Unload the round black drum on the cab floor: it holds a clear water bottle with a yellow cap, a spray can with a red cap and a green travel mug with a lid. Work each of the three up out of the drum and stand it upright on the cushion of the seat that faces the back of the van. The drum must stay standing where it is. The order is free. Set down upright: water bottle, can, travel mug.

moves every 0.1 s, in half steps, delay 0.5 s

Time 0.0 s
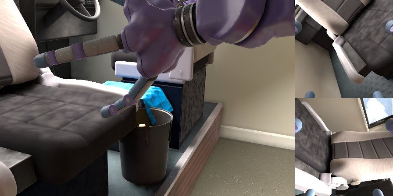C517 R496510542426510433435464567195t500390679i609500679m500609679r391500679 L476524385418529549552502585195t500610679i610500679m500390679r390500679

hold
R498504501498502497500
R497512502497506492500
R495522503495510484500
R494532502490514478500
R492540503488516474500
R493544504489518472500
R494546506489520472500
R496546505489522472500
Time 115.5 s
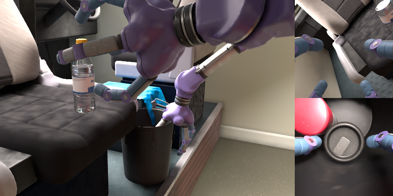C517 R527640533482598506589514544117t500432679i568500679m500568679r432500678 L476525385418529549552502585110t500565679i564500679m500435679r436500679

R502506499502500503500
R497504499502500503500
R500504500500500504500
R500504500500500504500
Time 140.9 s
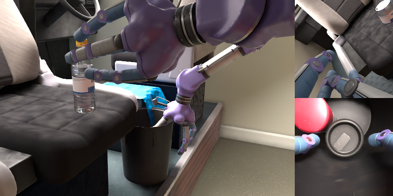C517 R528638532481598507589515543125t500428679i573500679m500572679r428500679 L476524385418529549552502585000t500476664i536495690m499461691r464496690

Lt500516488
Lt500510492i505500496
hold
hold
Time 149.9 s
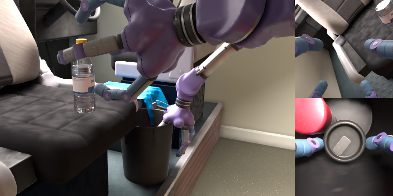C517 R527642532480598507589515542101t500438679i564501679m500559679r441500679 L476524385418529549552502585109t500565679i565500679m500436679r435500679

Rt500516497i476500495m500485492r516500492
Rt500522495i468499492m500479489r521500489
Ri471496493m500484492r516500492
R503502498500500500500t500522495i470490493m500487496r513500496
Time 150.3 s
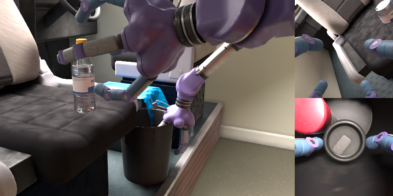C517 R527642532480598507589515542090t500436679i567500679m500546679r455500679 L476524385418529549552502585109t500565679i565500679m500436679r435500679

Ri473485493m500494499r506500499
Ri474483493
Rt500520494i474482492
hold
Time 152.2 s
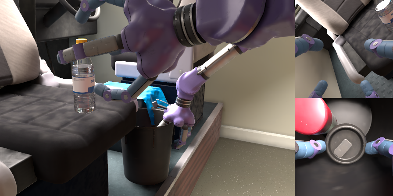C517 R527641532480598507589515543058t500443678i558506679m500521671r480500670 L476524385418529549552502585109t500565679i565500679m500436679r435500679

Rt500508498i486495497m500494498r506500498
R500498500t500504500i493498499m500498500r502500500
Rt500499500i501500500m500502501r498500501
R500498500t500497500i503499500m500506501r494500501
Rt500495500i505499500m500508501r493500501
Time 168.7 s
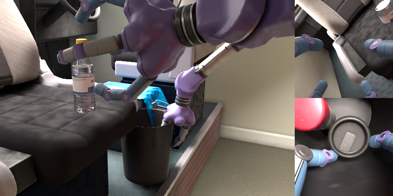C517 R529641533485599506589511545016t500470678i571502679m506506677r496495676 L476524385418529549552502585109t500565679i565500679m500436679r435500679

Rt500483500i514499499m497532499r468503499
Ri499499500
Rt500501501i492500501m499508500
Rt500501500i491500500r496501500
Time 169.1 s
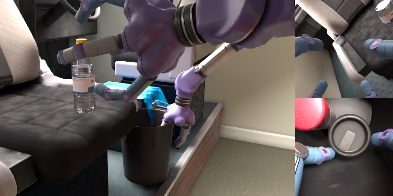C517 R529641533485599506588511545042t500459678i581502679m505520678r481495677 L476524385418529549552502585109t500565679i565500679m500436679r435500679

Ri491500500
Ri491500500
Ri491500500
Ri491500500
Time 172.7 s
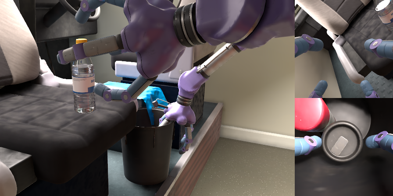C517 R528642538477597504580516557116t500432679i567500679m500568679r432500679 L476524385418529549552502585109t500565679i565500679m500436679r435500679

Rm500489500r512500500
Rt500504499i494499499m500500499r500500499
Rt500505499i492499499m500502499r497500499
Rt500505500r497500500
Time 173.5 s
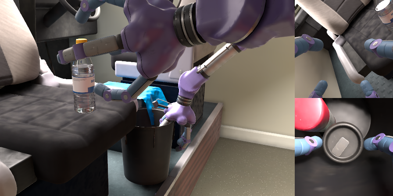C517 R528642538477597504580516557092t500434679i561500679m500546679r454500679 L476524385418529549552502585109t500565679i565500679m500436679r435500679

R501502497499502498500
R502502496499502498500
hold
R504502495499502498500
hold
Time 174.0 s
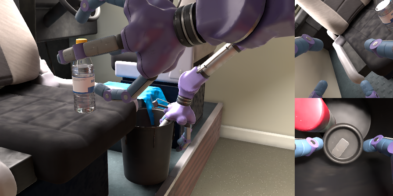C517 R528642538477597504580517557093t500436679i558501679m500549678r451500678 L476524385418529549552502585109t500565679i565500679m500436679r435500679

hold
R504502495501502497500
hold
R504502495499502498500
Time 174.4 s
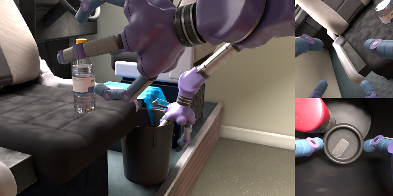C517 R528642537477597504581517556092t500437679i558502679m500549678r451500678 L476524385418529549552502585109t500565679i565500679m500436679r435500679

R504502495
R506502494498502497500i495497499
hold
R504502495
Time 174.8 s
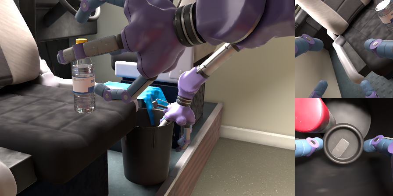C517 R527642537478597505582516555092t500437679i559502679m500549678r451500678 L476524385418529549552502585109t500565679i565500679m500436679r435500679

R504504495501502497500
R505504492
hold
R507502493498502497500
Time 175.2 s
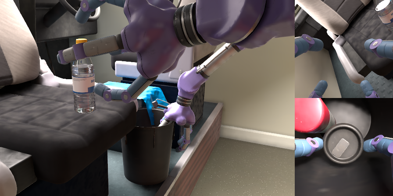C517 R528642537478597504583516554092t500437679i559502679m500549678r451500678 L476524385418529549552502585109t500565679i565500679m500436679r435500679

hold
hold
R506504494
R507504493500502496500
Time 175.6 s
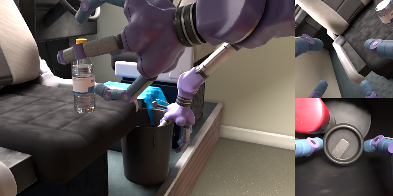C517 R527642536478597505583516553092t500437679i559502678m500549678r451500678 L476524385418529549552502585109t500565679i565500679m500436679r435500679

hold
R507502493
R507502493
hold
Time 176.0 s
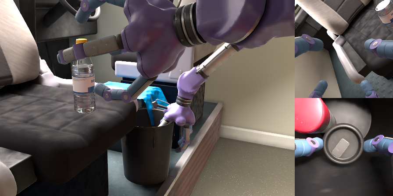C517 R528642536479598505584516552092t500437679i559502678m500549678r451500678 L476524385418529549552502585109t500565679i565500679m500436679r435500679

hold
hold
Rt500504500i493496500m500498500r502500500
Rt500506499i490496499m500495499r505500499
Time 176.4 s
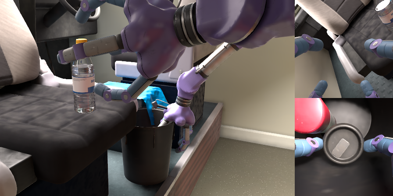C517 R527642535479598505584515551092t500437679i559502678m500549678r451500678 L476524385418529549552502585109t500565679i565500679m500436679r435500679

hold
hold
hold
hold
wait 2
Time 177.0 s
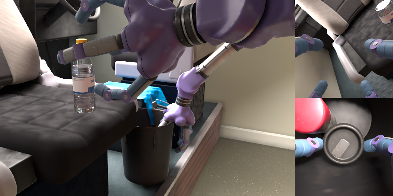C517 R527642535479598505585515551089t500437679i559502679m500546678r454500678 L476524385418529549552502585109t500565679i565500679m500436679r435500679

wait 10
R505504497499502498500
hold
R503502498499500498500
hold
R503502498499500498500i490494499
hold
hold
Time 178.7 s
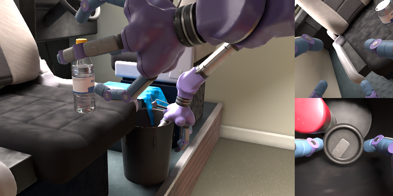C517 R527642535479598505585515551087t500438678i559502679m500544677r456500677 L476524385418529549552502585109t500565679i565500679m500436679r435500679

R503500498
hold
R503500498499500498500
hold
R503500498
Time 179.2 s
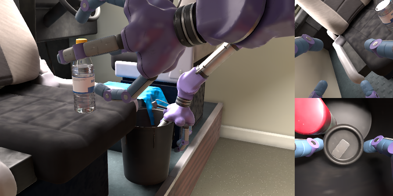C517 R527642535478597506585516551086t500438678i558502679m500544677r456500677 L476524385418529549552502585109t500565679i565500679m500436679r435500679

hold
hold
R502500499
hold
R502498499
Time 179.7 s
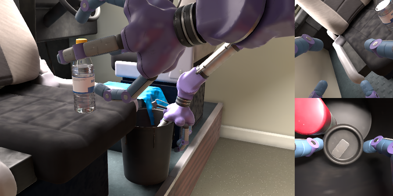C517 R527642535478597506585516551087t500438678i557502679m500544677r456500677 L476524385418529549552502585109t500565679i565500679m500436679r435500679

hold
hold
hold
hold
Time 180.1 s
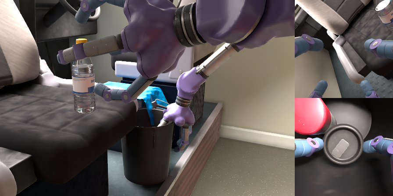C517 R527641535478597506585516551087t500438678i557502679m500544677r456500677 L476524385418529549552502585109t500565679i565500679m500436679r435500679

R500498500
hold
R500498500
R498498501
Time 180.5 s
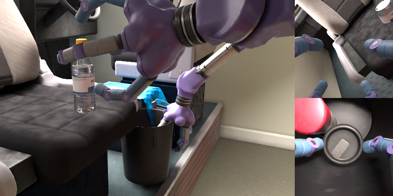C517 R527641535479598505585516551087t500437678i557502679m500544677r456500677 L476524385418529549552502585109t500565679i565500679m500436679r435500679

hold
hold
hold
R500498500
hold
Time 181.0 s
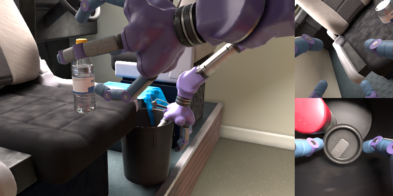C517 R527641535479598505585515551087t500437678i556502679m500544677r456500677 L476524385418529549552502585109t500565679i565500679m500436679r435500679

R500498500
hold
hold
hold
hold
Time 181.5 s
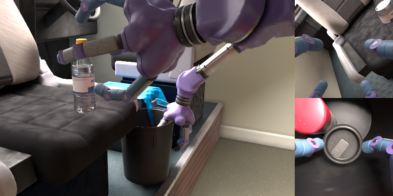C517 R527641535479598505585515551087t500438678i555502679m500544677r456500677 L476524385418529549552502585109t500565679i565500679m500436679r435500679

R500502500
hold
R500502500
hold
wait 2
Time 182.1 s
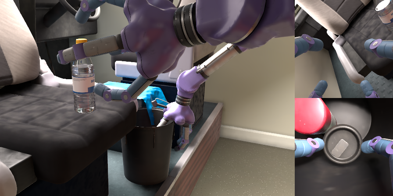C517 R527640535479598505585516551086t500438678i555501679m500544677r456500677 L476524385418529549552502585109t500565679i565500679m500436679r435500679

hold
hold
R502500499t500506500i495495499
R502498499
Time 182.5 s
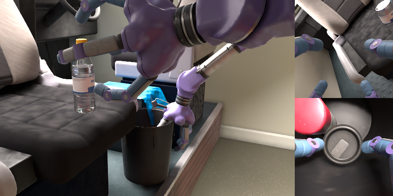C517 R527641535479598505585516551086t500438678i555501679m500544677r456500677 L476524385418529549552502585109t500565679i565500679m500436679r435500679

R503496498501500497500
R504496500500500496500
hold
R503498501499500498500
R504498500499500498500t500504499i496497499
R504496500501500497500t500501500i498499500
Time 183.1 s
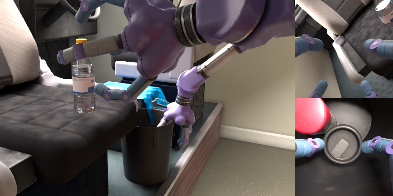C517 R527640535479598505585516551086t500439679i555501679m500544677r456500677 L476524385418529549552502585109t500565679i565500679m500436679r435500679

R503494501t500499500i501500500m500501500r499500500
R502492499499500498500t500497500i503500500m500504500r496500500
R503492501499500498500t500494500i506500500m500506500r494500500
R501492502499500498500t500496500i507500500m500516501r484500501
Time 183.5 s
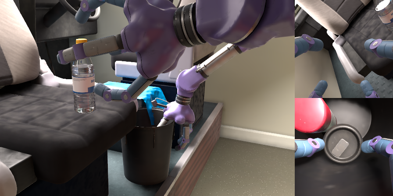C517 R528640535481598505585514551086t500439679i555501679m500544677r456500677 L476524385418529549552502585109t500565679i565500679m500436679r435500679

R502494499t500501500m500515502
Ri503499500r489500501
Rm500505501
hold
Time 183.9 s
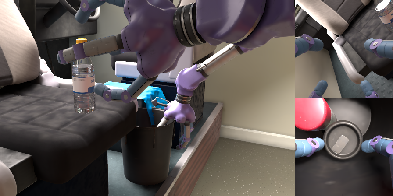C517 R529639535482598504585513551090t500437679i557501679m500546677r454500677 L476524385418529549552502585109t500565679i565500679m500436679r435500679

hold
R502502499501500497500m500501500
R504504495500502496500
R506504494500502496500
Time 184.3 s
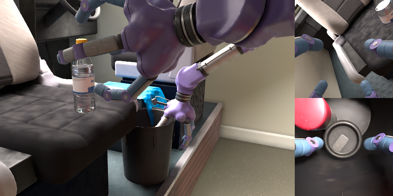C517 R529638535483598504585513550106t500436679i563500679m500561679r439500678 L476524385418529549552502585109t500565679i565500679m500436679r435500679

R506506494500504496500
R504506495498504497500
R502506496498502497500
R504510500
R498508501
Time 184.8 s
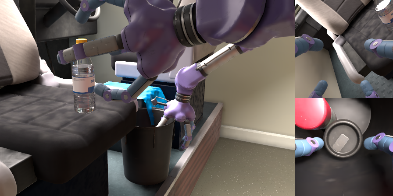C517 R529638534484599504586511550107t500436679i563500679m500563679r438500678 L476525385418529549552502585109t500565679i565500679m500436679r435500679

R497506502
hold
R496502500501500502500
R496502500502500503500
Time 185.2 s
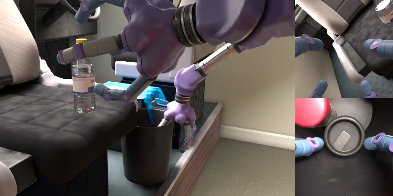C517 R530639533487599503587510548107t500436679i563500679m500563679r438500678 L476524385418529549552502585109t500565679i565500679m500436679r435500679

R494500502
R496500500499500503500
R496500500499500503500
R497502502500500504500
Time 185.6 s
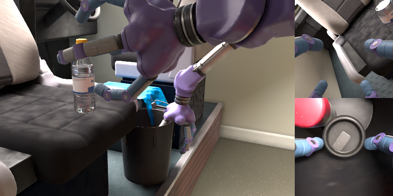C517 R530641534487599503587509548107t500436679i563500679m500563679r438500678 L476525385418529549552502586109t500565679i565500679m500436679r435500679

R494500502i500499500
R496500500502500503500i500499499r499500500
R496500500
R500500500499500503500
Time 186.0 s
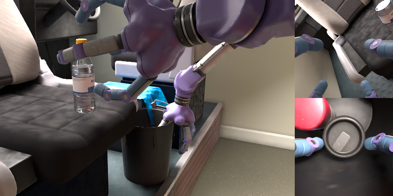C517 R529641534485599504587511548107t500436679i563500679m500563679r438500678 L476524385418529549552502585109t500565679i565500679m500436679r435500679

hold
hold
Ri500500501
hold
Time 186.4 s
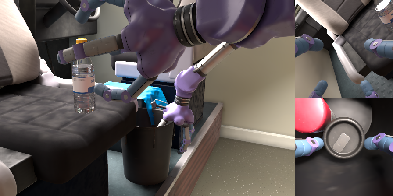C517 R528641534483598505587513548107t500436679i563500679m500563679r438500678 L476525385418529549552502585109t500565679i565500679m500436679r435500679

R500500500
hold
hold
R498502501t500495500i505500500m500505500r495500501
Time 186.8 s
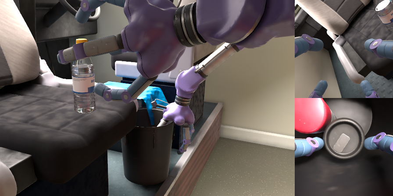C517 R528641534482598505587514548107t500436679i563500678m500563679r437500678 L476524385418529549552502585109t500565679i565500679m500436679r435500679

R498504501501500502500
Rr496500500
R502502499501498502500m500502500
R497502499
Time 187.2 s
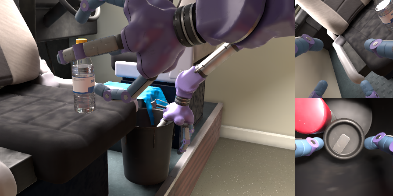C517 R527641534482598505587514548107t500436679i564500679m500563679r437500678 L476524385418529549552502585109t500565679i565500679m500436679r435500679

R500504500501500502500
R498502501501500502500
R500502500501500502500
R500502500499498503500
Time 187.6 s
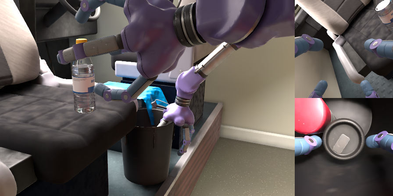C517 R527641534481598505586514548116t500432679i568500679m500567679r433500679 L476524385418529549552502585109t500565679i565500679m500436679r435500679

R500502500
R500502500501500502500
hold
Rt500512500i488500500m500488500r512500500
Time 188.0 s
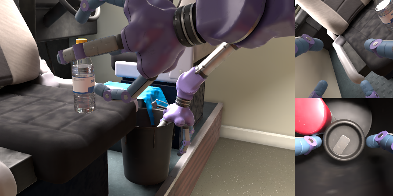C517 R527642534479598506586515549116t500432679i568500679m500568679r432500679 L476524385418529549552502585109t500565679i565500679m500436679r435500679

hold
Rt500513500i493500500m500488500r512500500
Rt500498500i502499500m500487500r512500500
Rt500497499m500487499r512500500
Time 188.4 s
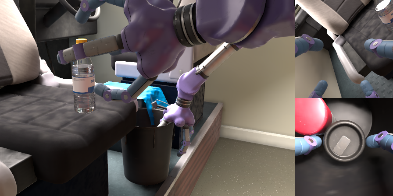C517 R527642534478597506585516550116t500432679i568500679m500568679r432500679 L476524385418529549552502585109t500565679i565500679m500436679r435500679

Rm500487499r512500500
Rt500507498i493499498m500495498r504500498
Rt500518497i477499495m500485494r515500494
Rt500527493i464499490m500474488r526500488
